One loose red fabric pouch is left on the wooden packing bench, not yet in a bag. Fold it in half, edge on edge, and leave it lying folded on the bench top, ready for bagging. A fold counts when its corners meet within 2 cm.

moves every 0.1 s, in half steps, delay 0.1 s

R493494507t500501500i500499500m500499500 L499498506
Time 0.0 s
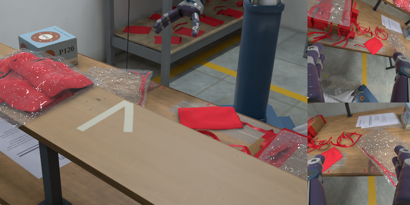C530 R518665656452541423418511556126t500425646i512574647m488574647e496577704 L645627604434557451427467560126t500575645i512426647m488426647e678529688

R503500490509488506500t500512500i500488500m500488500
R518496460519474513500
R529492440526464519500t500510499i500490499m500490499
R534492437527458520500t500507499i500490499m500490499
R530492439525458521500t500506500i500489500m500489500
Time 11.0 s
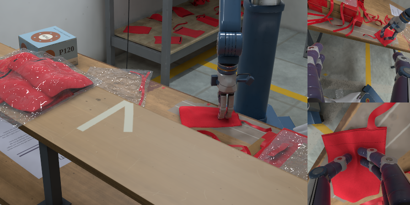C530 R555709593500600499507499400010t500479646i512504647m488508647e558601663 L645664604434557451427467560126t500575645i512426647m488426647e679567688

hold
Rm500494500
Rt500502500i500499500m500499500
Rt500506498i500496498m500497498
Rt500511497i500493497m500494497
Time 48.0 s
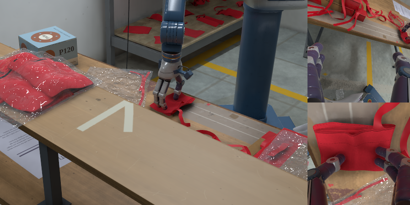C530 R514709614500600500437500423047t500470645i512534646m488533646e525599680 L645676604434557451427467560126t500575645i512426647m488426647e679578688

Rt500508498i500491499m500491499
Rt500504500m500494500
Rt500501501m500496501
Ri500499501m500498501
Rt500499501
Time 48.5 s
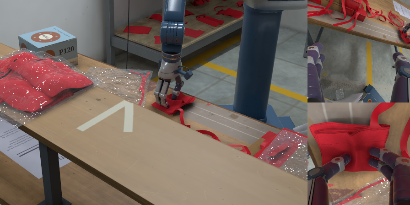C530 R514709614500600500437500423033t500476644i512526645m488526646e525599680 L645676604434557451427467560126t500575645i512426647m488426647e679578688

hold
hold
R496502508
R496504508t500499500
R495506511t500497501i500502501m500502501
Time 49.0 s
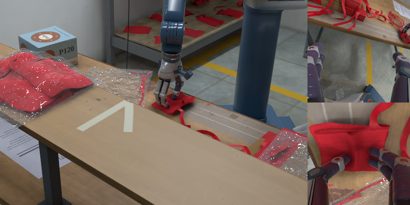C530 R514709614499600500437499422033t500475645i512526646m488525646e525599680 L645676604434557451427467560126t500575645i512426647m488426647e679578688

Rt500492501i500507501m500507501
Rt500487501i500511501m500511501
Rt500487500i500511500m500512500
Rt500488500i500511500m500512500
Rt500490500i500510500m500511500
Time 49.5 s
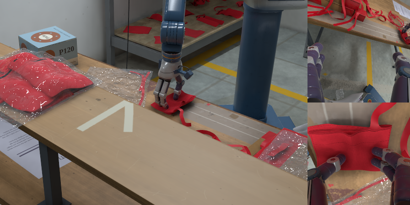C530 R514709614499600500437499422053t500464645i512534646m488533646e525599680 L645676604434557451427467560126t500575645i512426647m488426647e679578688

Rt500492501i500509501m500510501
Rt500493500i500509501m500510501
R495496506t500491500i500511501m500513501
R495482506
R496462508t500487500i500512500m500515500
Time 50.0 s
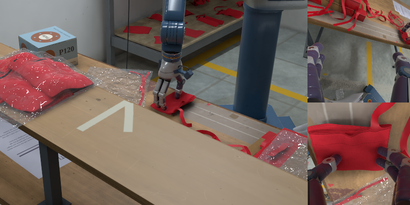C530 R514708614500600500437500422075t500454645i512546647m488546647e525598681 L645676604434557451427467560126t500575645i512426647m488426647e679578688

R495444511499500498500t500493500i500504500m500506500
R493436515489500488500i500502500m500502500
R490434517479502473500t500499500i500502500m500501500
R485440520472502464500t500497500i500504500m500502500
R482448523471500462500t500499500i500502500m500501500
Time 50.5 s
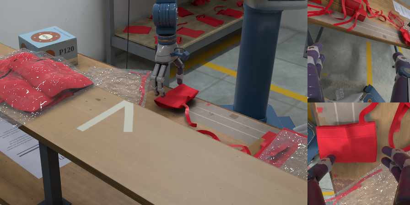C530 R513694614516598486437499423089t500447645i512552647m488553647e512593696 L645676604434557451427467560126t500575645i512426647m488426647e679578688

R481452526469500463500t500494500i500506500m500505500
R483454527468500462500t500498500i500502500m500502500
R486456532469500460500t500492500i500508500m500508500
R486458535471500459500
R489468533480498472500
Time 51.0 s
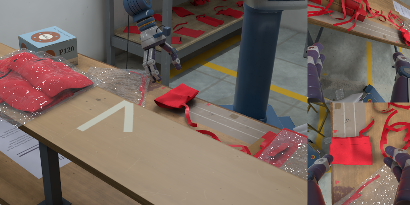C530 R510682616547579460437499423104t500439645i512560647m488560647e492612721 L645676604434557451427467560126t500575645i512426647m488426647e679578688

R496482530492498489500
hold
R504492527
Rt500503501i500499500m500498500
R501494526504510499500t500514500i500489500m500489500
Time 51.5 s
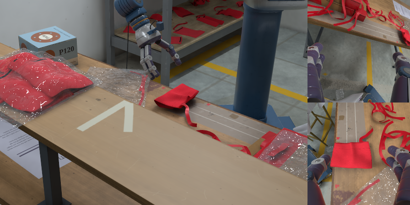C530 R509681617551575458437499422107t500438645i512561647m488561647e490616723 L645676604434557451427467560126t500575645i512426647m488426647e679578688

R503496522513524501500t500513500m500489500
R505498521516532501500i500489500m500489500
R505500521517532503500t500504500i500489500m500489500
R505500521517532503500t500503500i500489500m500488500
R505500521517534503500t500505500i500489500m500488500
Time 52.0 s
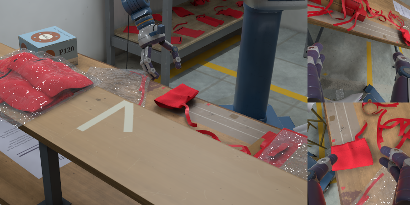C530 R510683615539581457420507441076t500451646i512544647m488544647e491615723 L645676604434557451427467560126t500575645i512426647m488426647e679578688

R506500518516534501500t500507500i500488500m500488500
R506502518517534500500t500508500i500488500m500488500
R503502515516532501500t500508500i500488500m500488500
R504502512516532501500t500511500i500487500m500488500
R504502512518534502500t500512500i500487500m500488500
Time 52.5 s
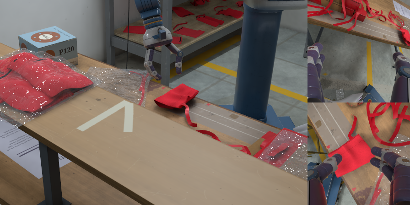C530 R511685614525588459406513470047t500463646i512527647m488526647e495605718 L645676604434557451427467560126t500575645i512426647m488426647e679578688

R503502510518534502500t500512500i500494500m500494500
R503500508517532503500t500512500i500495500m500495500
R502502506517532503500t500501499i500497499m500498499
R502502506516534501500t500503499i500494499m500495499
R502504506517534500500t500505500i500499500m500499500
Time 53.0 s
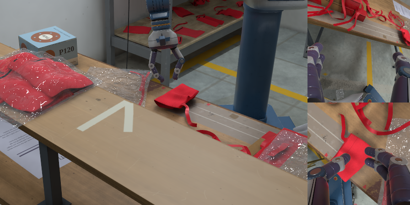C530 R511687612512594468401513501027t500474645i512518647m488518646e504594707 L645676604434557451427467560126t500575645i512426647m488426647e679578688

R501504504518534502500t500505499i500498499m500498499
R500502503517532503500t500508498i500496498m500495498
R501502502517532503500t500500501i500501500m500501500
R501504502517534503500t500502500i500499500m500499500
R501504502517534503500t500505499i500497500m500497500
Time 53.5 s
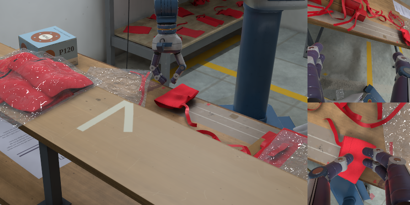C530 R512689610503598481406509532018t500480645i512515646m488516646e515589695 L645676604434557451427467560126t500575645i512426647m488426647e679578688

R500504500516534501500t500500501i500503501m500502501
R500504500517534500500t500499501
R498506501518534502500i500504501m500504501
R500504500517534503500
R500504500517534503500
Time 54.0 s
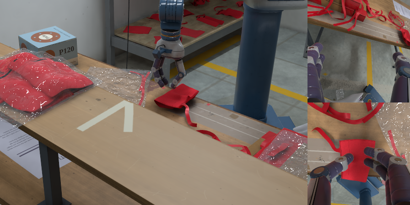C530 R512691608499600496420501560019t500481645i512518647m488517646e525591684 L645676604434557451427467560126t500575645i512426647m488426647e679578688

R500512500513524501500
R500524503
R499534506501504502500
R497534507
R497530510
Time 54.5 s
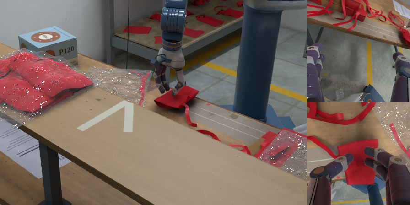C530 R513698607498600502427497568019t500481645i512518647m488518647e529597678 L645676604434557451427467560126t500575645i512426647m488426647e679578688

R494522512
R490518514
R487514516
R487514519
R486514518
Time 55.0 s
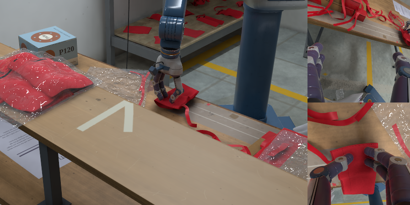C530 R511704609498600502427497568019t500481645i512518647m488518647e528599678 L645676604434557451427467560126t500575645i512426647m488426647e679578688

R487514516
R487514516
R489516515
R492518513
R495512511
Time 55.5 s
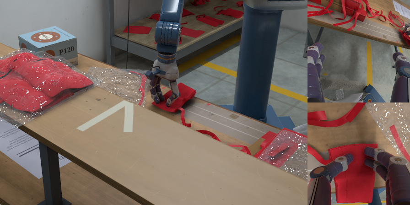C530 R509709611498600502427497568019t500481645i512518647m488518646e526602678 L645676604434557451427467560126t500575645i512426647m488426647e679578688

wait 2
Rt500499500
Ri500502501m500502501
Rt500497500i500505500m500505501
R495502511t500496500i500506500m500506501
R492504513500500500500t500496501i500507501m500507501
R490504514t500492500i500510501m500511501
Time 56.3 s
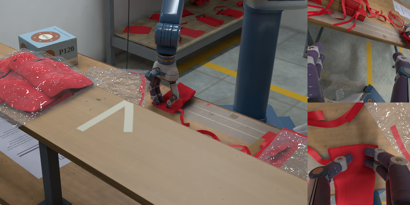C530 R509709611498600502427497568021t500480645i512518645m488518646e526602678 L645676604434557451427467560126t500575645i512426647m488426647e679578688

R490504514499500498500t500492501
R490504514498502497500t500490501i500512502m500513502
R492506513498502497500t500490501i500512502m500513502
Rt500489501i500514502m500515502
R500508510t500489501i500513502m500515502
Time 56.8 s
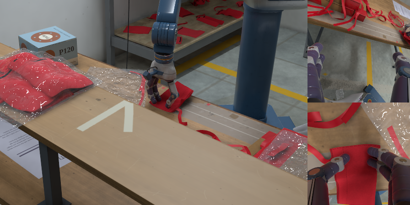C530 R507709612500600499427500568037t500472645i512526646m488525646e524602679 L646675604434557451427467560126t500575645i512426647m488426647e679578688

R500508507t500489500i500514501m500516501
R502508506t500489500i500514500m500516501
R502508506500500497500i500512500m500515501
R502508506t500499500i500502500m500504501
R502508506t500509499i500492500m500493500
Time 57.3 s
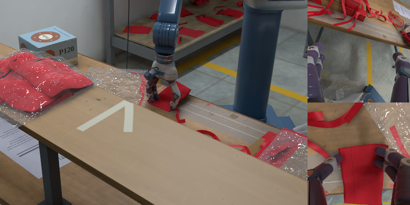C530 R509709611500600500426500568064t500459645i512540646m488539646e525602678 L646676604434557451427467560126t500575645i512426647m488426647e679578688

R502508506500502500500t500515498i500487499m500488499
R500508507501502502500t500514498i500486499m500487499
R500506507t500508499
R500490507500500500500
R500470510t500501501i500497501m500496501
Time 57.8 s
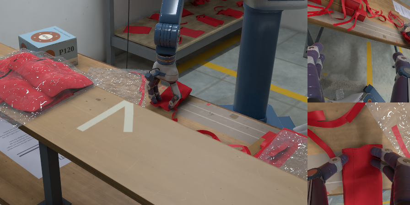C530 R509709610499600501426498568038t500473644i512527645m488528645e526602678 L645676604434557451427467560126t500575645i512426647m488426647e679578688

R501454512499500498500t500499501
R504446517499500498500t500500501
R511450522t500504500i500496500m500495500
R520456528500500500500t500509498i500493498m500493498
R526464533t500499501i500500501m500501501
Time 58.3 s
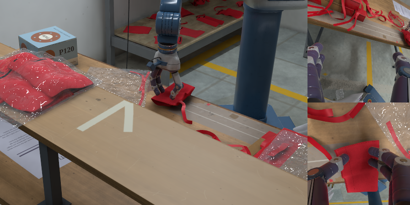C530 R511699612500600500426500567031t500475644i512524646m488523646e523594684 L645676604434557451427467560126t500575645i512426647m488426647e679578688

R528470536t500502501i500497501m500498501
R531480537t500501502m500498502
R535490539i500496500
R535498539t500501500i500498500m500499500
R536498540t500506498i500495498m500495498
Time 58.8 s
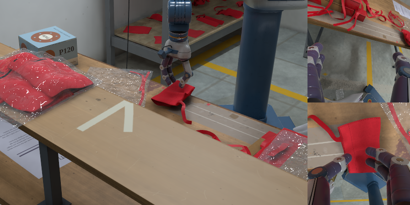C530 R521694620500600500426500567024t500479646i512519647m488520647e522587690 L645676604434557451427467560126t500575645i512426647m488426647e679578688

R525498531t500502500i500499500m500498500
R510496520t500505499i500497499m500496499
Rt500499501i500501501m500501501
hold
hold
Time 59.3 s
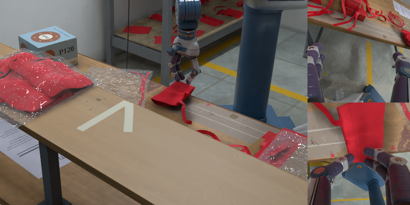C530 R526694623500600500426500567018t500483645i512517646m488517646e522585692 L645676604434557451427467560126t500575645i512426647m488426647e679578688

hold
R496504515
R496512522
R494516526499500498500
R493516525
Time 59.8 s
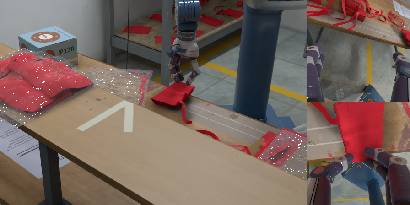C530 R525697626501600500426501567020t500481645i512518647m488518647e520586693 L645676604434557451427467560126t500575645i512426647m488426647e679578688

R492518520
R489520515
R485520510500502500500
R483518510
R483516510
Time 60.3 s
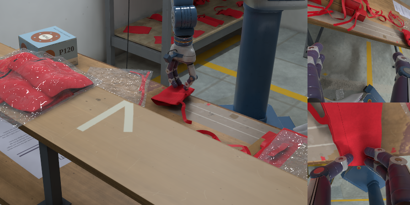C530 R523702627501600499426502567020t500481645i512518647m488518647e517589693 L645676604434557451427467560126t500575645i512426647m488426647e679578688

R483518510
R483518510
R484518509
R487520509
R490518510
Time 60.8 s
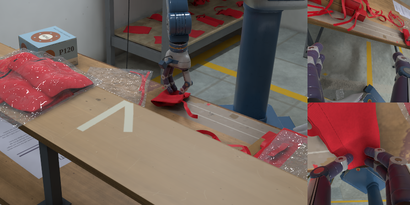C530 R520708627501600499426502567020t500481645i512518647m488518647e516593691 L645676604434557451427467560126t500575645i512426647m488426647e679578688

R493510510
hold
hold
Ri500502501
hold
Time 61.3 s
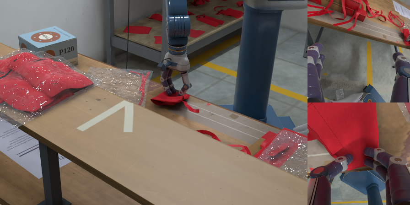C530 R519709627501600499426501567019t500481645i512517646m488517646e516594690 L645676604434557451427467560126t500575645i512426647m488426647e679578688

hold
Ri500503501m500502501
hold
hold
hold
Ri500503501m500503501
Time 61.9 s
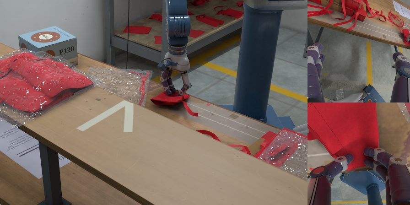C530 R519709627501600499426501567019t500481645i512517646m488517646e516594690 L645676604434557451427467560126t500575645i512426647m488426647e679578688

Ri500504501
hold
Rt500499500
hold
Ri500504502
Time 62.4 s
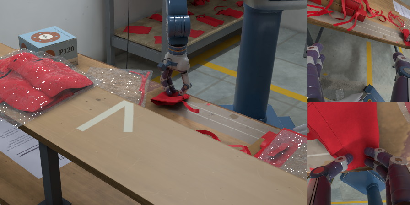C530 R519709627501600499426501567020t500481645i512518646m488518646e516594690 L645676604434557451427467560126t500575645i512426647m488426647e679578688

Rm500503501
hold
hold
hold
hold
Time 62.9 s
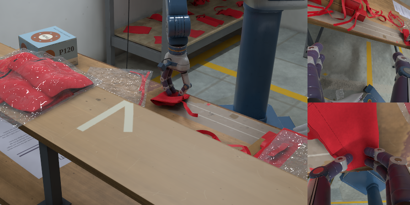C530 R519709627501600499426501567020t500481645i512517646m488518646e516594690 L645676604434557451427467560126t500575645i512426647m488426647e679578688

hold
Rm500503501
Ri500505502
Rt500500501
hold
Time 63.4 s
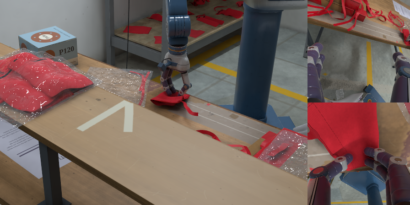C530 R519709627501600499426501567020t500481645i512518647m488518646e516594690 L645676604434557451427467560126t500575645i512426647m488426647e679578688

Rm500503501
hold
Rt500499500
hold
R497504510503500500500
R497506510505500504500
R497506510505500504500t500499499
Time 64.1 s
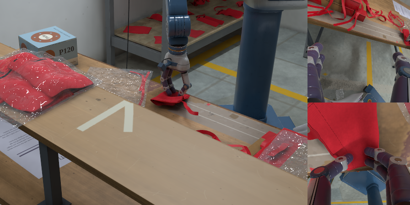C530 R519709627500600500426500567020t500481646i512518647m488518647e517593689 L645675604434557451427467560126t500575645i512426647m488426647e679578688

R495506511t500497500i500507501m500504501
R492506513t500496500i500508501m500505501
R492506516t500495501i500509501m500506501
R492504516t500492501i500511501m500508501
R492504516i500511501m500508501
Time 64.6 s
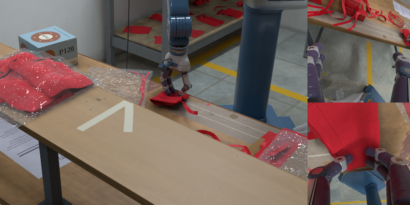C530 R519709627499600501426499567023t500480645i512520646m488520646e517594689 L645676604434557451427467560126t500575645i512426647m488426647e679578688

R492504516t500489501i500514501m500511501
R492504516
R492504516t500486501i500516501m500514500
R492504516t500487501i500515501
R493504515499502498500m500510500
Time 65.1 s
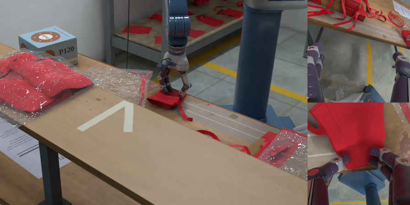C530 R518709628499600501426499567042t500471645i512529646m488529646e516594691 L645676604434557451427467560126t500575645i512426647m488426647e679578688

R495506513498502497500t500497501i500504501m500502501
Rt500508499i500495500m500494500
R495506513500500497500t500515498i500490499m500489499
R497500512t500514497i500490499m500489499
R497492510t500509498
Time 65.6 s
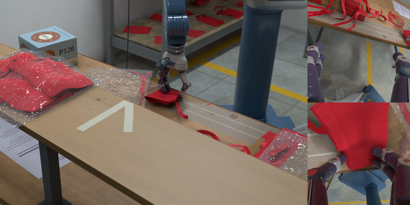C530 R517709629500600500426500567038t500473644i512528645m488528645e514594692 L645675605434557451427467560126t500575645i512426647m488426647e679578688

R500490503500506500500t500507499i500494500m500494500
R505490494501510502500t500502500m500497500
R508494487501514502500t500500501i500499501
R510496486500514500500m500500501
R508496484500516500500t500491502i500507501m500507501
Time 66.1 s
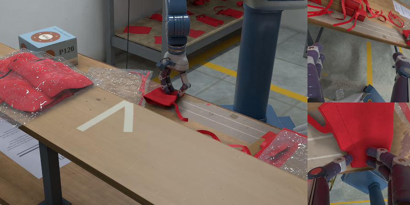C530 R519708625500600501431500572024t500480644i512521645m488521645e519593688 L645676604434557451427467560126t500575645i512426647m488426647e679578688

R507498485500516500500m500507501
R507496485498514501500
R508496484498514501500
R506486491500510500500
R500470500
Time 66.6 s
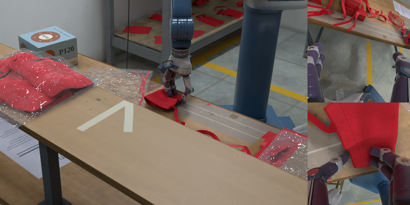C530 R522708619500600500440500580039t500472645i512528646m488527646e525593683 L645676604434557451427467560126t500575645i512426647m488426647e679578688

R496460508500502500500
R495456511
R498458514496502505500
R501460519490502514500
R506462525487500519500
